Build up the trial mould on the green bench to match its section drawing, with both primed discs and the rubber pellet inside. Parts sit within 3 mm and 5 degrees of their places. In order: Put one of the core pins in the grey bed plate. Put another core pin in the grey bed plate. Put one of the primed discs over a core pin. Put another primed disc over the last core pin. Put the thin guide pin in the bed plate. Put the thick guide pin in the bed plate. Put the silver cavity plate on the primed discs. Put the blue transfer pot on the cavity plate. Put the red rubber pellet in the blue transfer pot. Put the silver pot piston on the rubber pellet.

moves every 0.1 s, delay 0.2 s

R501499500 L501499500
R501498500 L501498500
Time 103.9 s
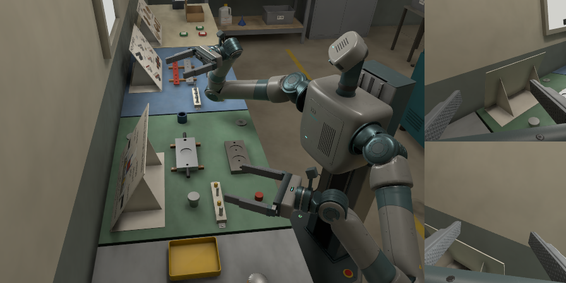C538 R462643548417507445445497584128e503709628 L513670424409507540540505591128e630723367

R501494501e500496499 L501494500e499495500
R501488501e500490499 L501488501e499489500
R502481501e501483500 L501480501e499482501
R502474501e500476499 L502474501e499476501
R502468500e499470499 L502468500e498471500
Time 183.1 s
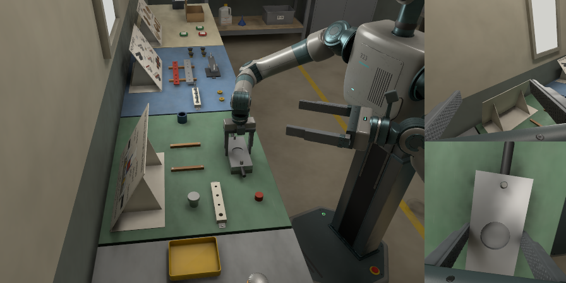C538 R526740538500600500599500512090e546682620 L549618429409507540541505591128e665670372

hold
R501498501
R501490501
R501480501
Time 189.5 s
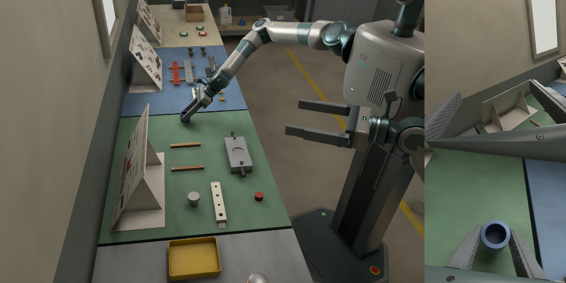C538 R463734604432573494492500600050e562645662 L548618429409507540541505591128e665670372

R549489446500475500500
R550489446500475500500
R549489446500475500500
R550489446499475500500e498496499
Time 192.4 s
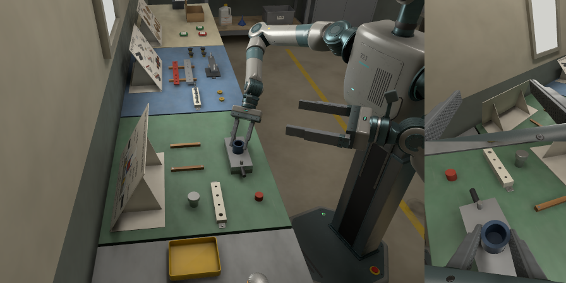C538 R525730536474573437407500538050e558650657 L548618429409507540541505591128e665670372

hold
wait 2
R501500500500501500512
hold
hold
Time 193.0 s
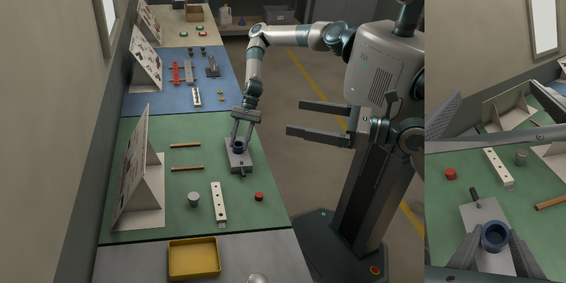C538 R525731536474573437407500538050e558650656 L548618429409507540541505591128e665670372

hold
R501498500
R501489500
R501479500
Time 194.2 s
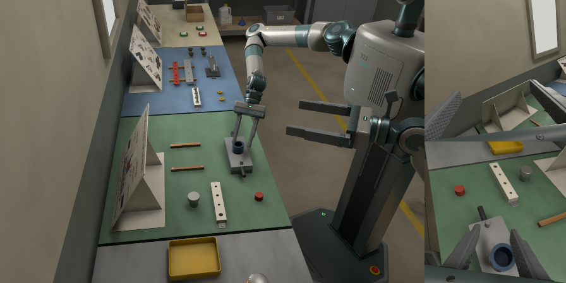C538 R529720526476573436406500535056e553650653 L549618429409507540541505591128e665670372

R526515430501493500500e471542433
R525516431501493500500e474538431
R525516433501493500500e478534431
R523517437501494500500e483531434
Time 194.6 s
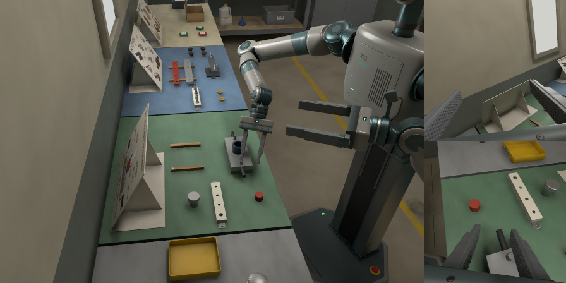C538 R536725504482574436404500527056e543663634 L548618429409507540541505591128e665670372

R519515449500495500500
R514514463500496500500
R509510479
hold
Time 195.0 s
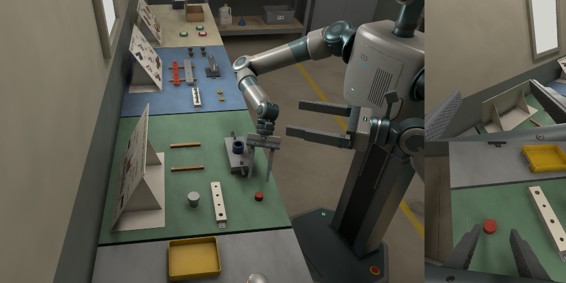C538 R543730484486575435402500521056e537674613 L548618428409507540541505591128e665670372

hold
hold
hold
hold
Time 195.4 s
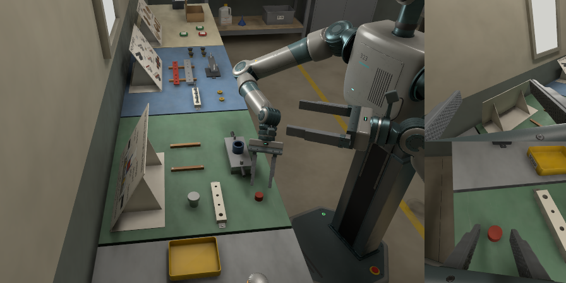C538 R544732481487575435402500519056e537677608 L549618429409507540541505591128e665670372

hold
R500499502
hold
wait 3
R499507497
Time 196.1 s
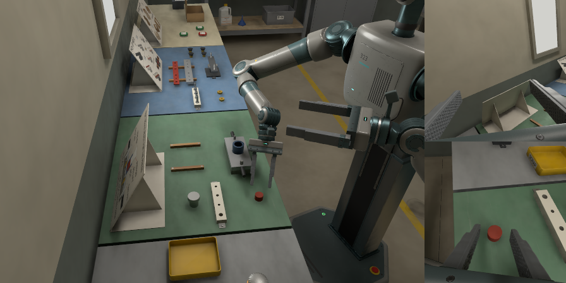C538 R544732481487575435402500519056e537677608 L549618428409507540541505591128e665670372

R498515492
R497520487
R497519485
R498513488
hold
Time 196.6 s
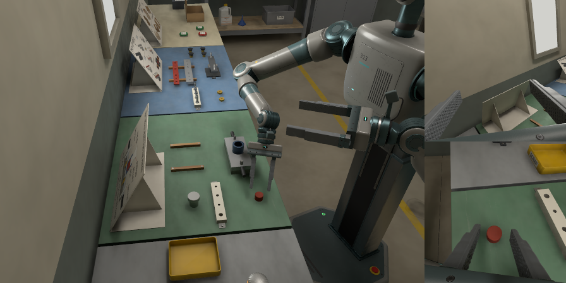C538 R543736479487575435402500519056e537679606 L549618428409507540541505591128e665670372

R500502498
R501500500500500500500
hold
R501499501500500500460
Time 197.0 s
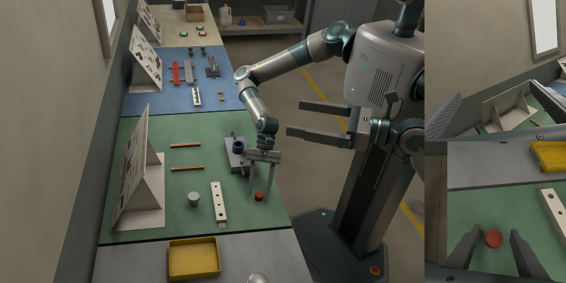C538 R543740476487575435402500519056e538681603 L549618428409507540541505591128e665670372

R501499501500500500460
R501499501500500500462
hold
hold
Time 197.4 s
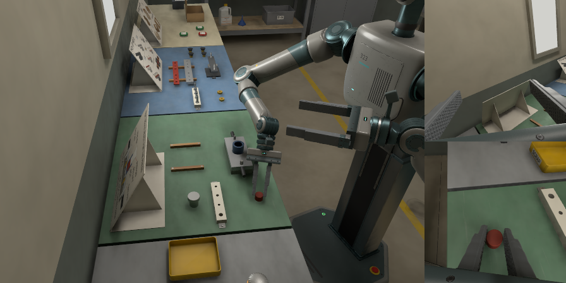C538 R543740475487575435402500519030e538681603 L549618428409507540541505591128e665670372

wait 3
R500489501
R500479501e492488499
R499470504500501500500e490483501
R498466510500502500500
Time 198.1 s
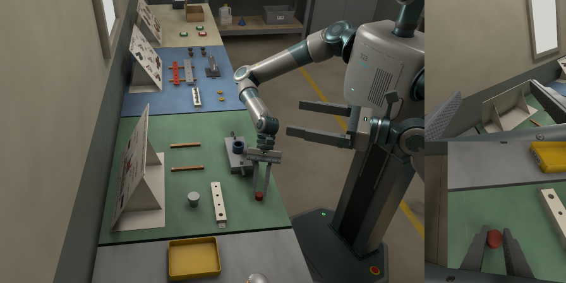C538 R543738475487575435402500519028e538681603 L549618428409507540541505591128e665670372

R493468526500506500500
R488471543500510500500
R484477558500513500500e510482551
R481481566500515500500e515481558
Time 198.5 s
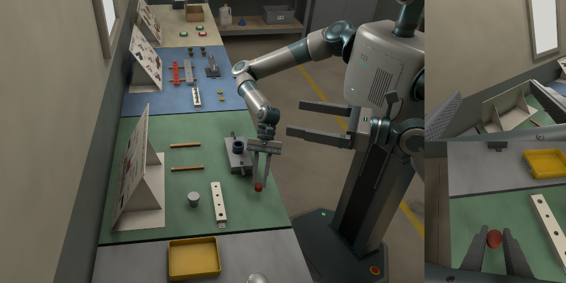C538 R541728480485575436403500523028e535676605 L549618428409507541541505591128e665670372

R480484571500517500500e519478562
R479485572500518500500e522476562
R480486573500518500500e526473562
R479486573500517500500e528469559
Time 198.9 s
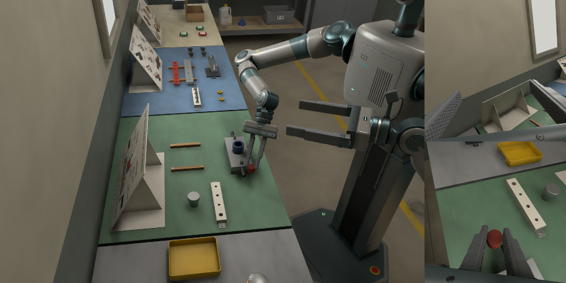C538 R535722500475575439408500539028e539670623 L549618429409507541541505591128e665670372

R480487572500517500500e530467557
R481489568500516501500e530467552
R485493556500513501500
R489498542500510500500
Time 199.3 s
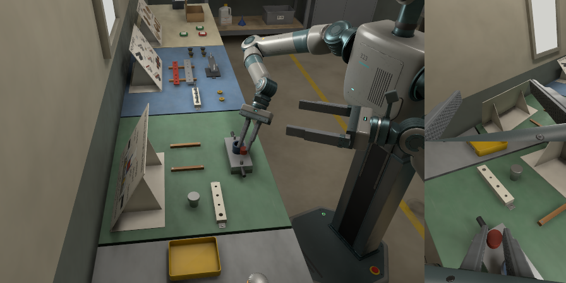C538 R528718523464575445417501556028e548661642 L549618429409507541541505591128e665670372

R494500525500506500500
hold
hold
R500499502
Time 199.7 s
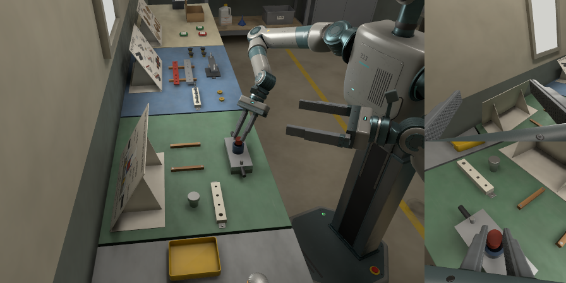C538 R525718536458575449423501564028e556653654 L549618429409507540541505591128e665670372

hold
hold
hold
R501501500
R501503500501501500500
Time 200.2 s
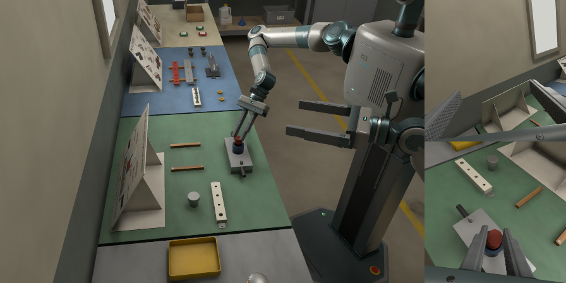C538 R524718537457575449424500565028e556652655 L549618429409507540541505591128e665670372

R501506500
R501507500
R501507500
R502507500
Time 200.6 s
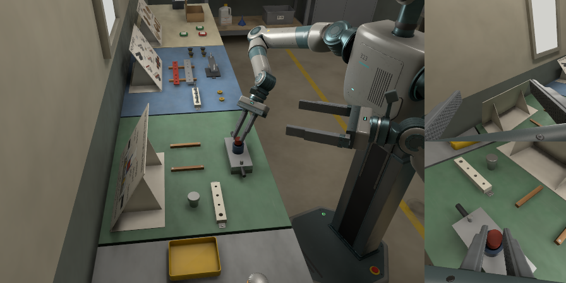C538 R524719537457575450424500565028e556653654 L548618429409507540541505591128e665670372

R501506500
R501506501
R501506501
R501507500
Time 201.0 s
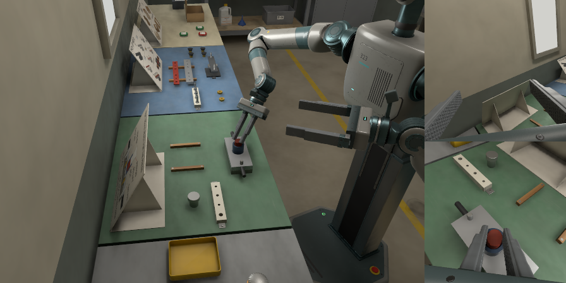C538 R524721537457575450424500565028e556655654 L549618429409507540541505591128e665670372

hold
hold
hold
hold
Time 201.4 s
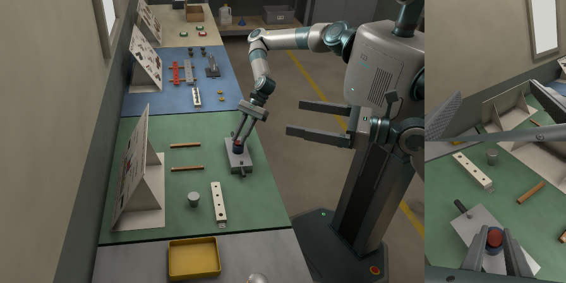C538 R524723537457575450424500565028e556656653 L549618429409507540541505591128e665670372

R501499501500500500515
hold
hold
hold
R501498499
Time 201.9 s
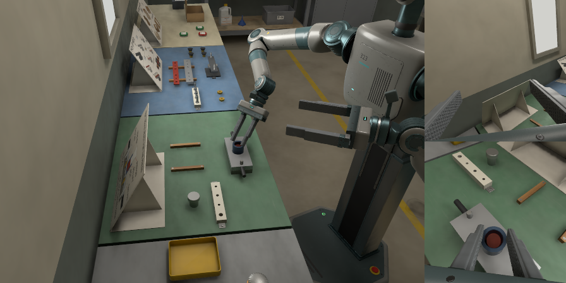C538 R524724537457576450424500565043e557656653 L549618429409507540541505591128e665670372

R498494496
R494489489499500501527
R484489475
R475492461e473517463
R467496448500501501500e465523450
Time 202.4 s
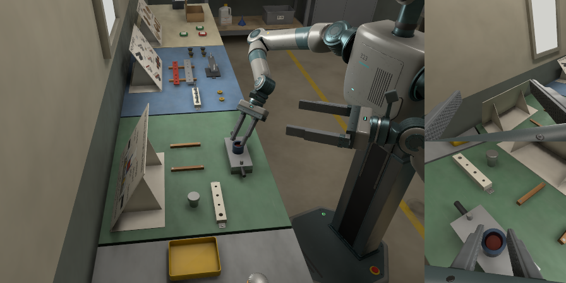C538 R524722536457575450424500565045e556656653 L549618429409507540541505591128e665670372

R463500441e464525443
R462502438499502501500e466524438
R461503437
R462503437
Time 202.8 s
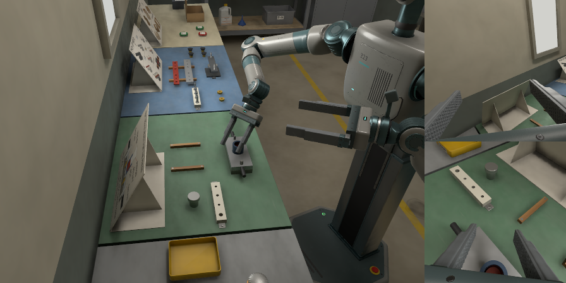C538 R514721521456575450425500566070e547662640 L548618429409507540541505591128e665670372

R461504437499502501500
R460504437e478514434
R460505437499502501500e480510434
R461505439e483507436
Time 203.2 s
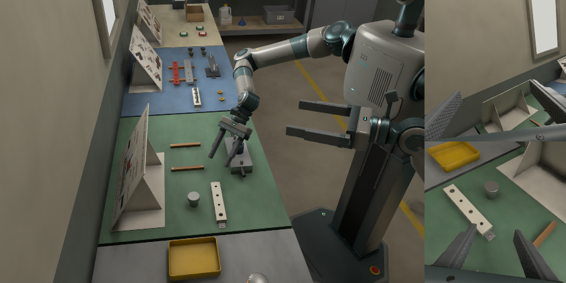C538 R501722501455574450426500567070e537669620 L549618429409507540541505591128e665670372

R464506443499501502500e487506439
R471506454
R479507467499501501500
R488505481
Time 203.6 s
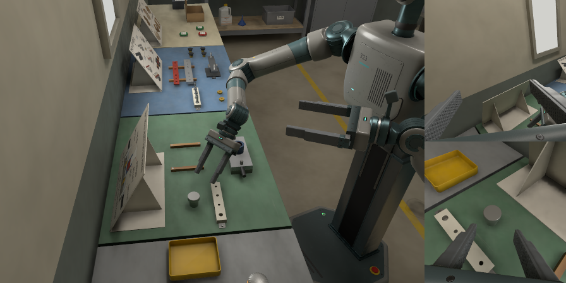C538 R489724481454574450427500568070e532672599 L548618428409507540541505591128e665670372

hold
hold
hold
hold
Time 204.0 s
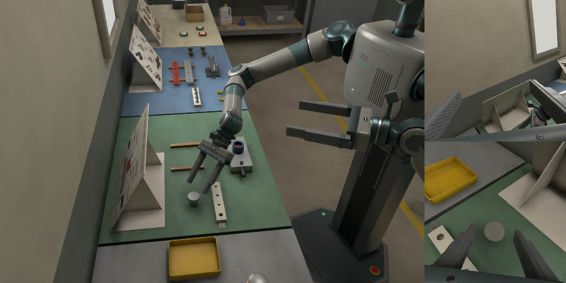C538 R483727472453573450427500568070e530673590 L549618428409507540541505591128e665670372

R498505499
R496510497
R493517494
R491521492
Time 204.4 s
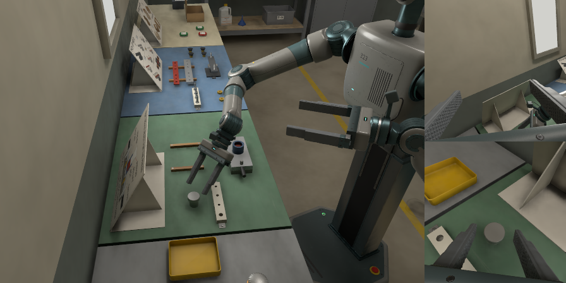C538 R483727472453573450427500569070e531673589 L549618428409507540541505591128e665670372

R491521492
R493518493
hold
R499505499
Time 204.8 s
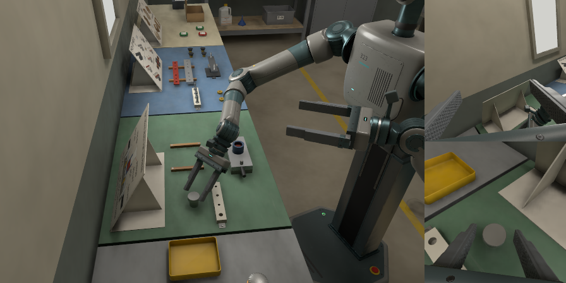C538 R480734469453573450427500569070e532676586 L549618428409507540541505591128e665670372

hold
hold
hold
R500499501499500500460
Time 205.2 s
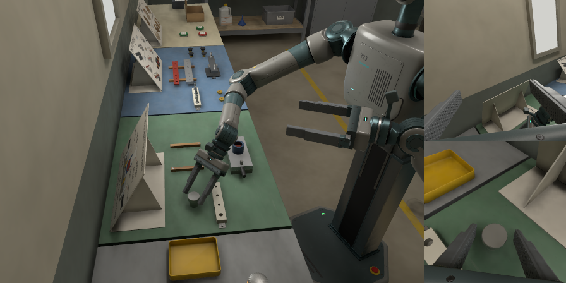C538 R479736468453573450427500569070e532677584 L549618428409507540541505591128e665670372

R500499501500500500460
R500499501500500500460
R500499501500500501490
R500499501500500501490
R501499501500500500490
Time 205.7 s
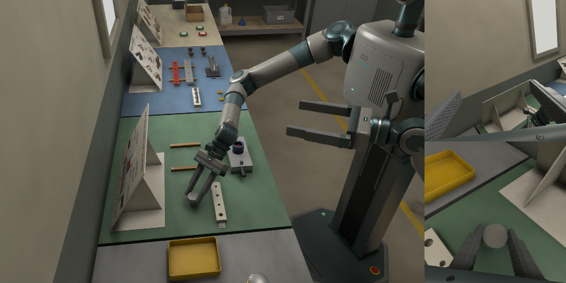C538 R479736468453573450427500569045e532677584 L549618428409507540541505591128e665670372

R500499501500500500500
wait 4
R502492503
R504485506500499500500
R512477518500497500500e495488522
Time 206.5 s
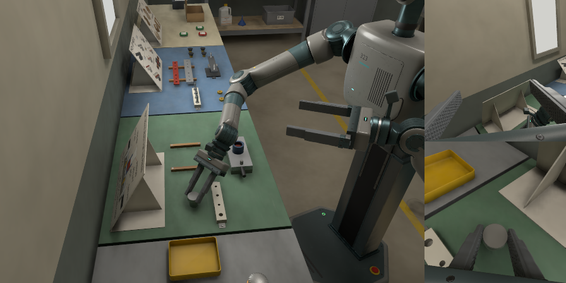C538 R479736468453573450427500568045e532677584 L549618428409507540541505591128e665670372

R521473531499495500500e497485538
R531474545499493500500e501484554
R537477554499492500500e506484564
R540480559500491500500e509482567
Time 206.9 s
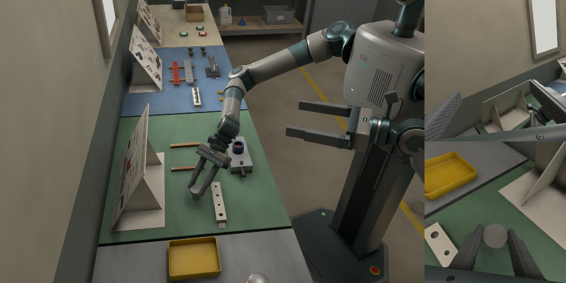C538 R483730474454573449425500566045e531674590 L548618428409507541541505591128e665670372

R541482560500491500500e513480568
R542483560500491500500e516477568
R543483561500491500500
R543482561500490500500
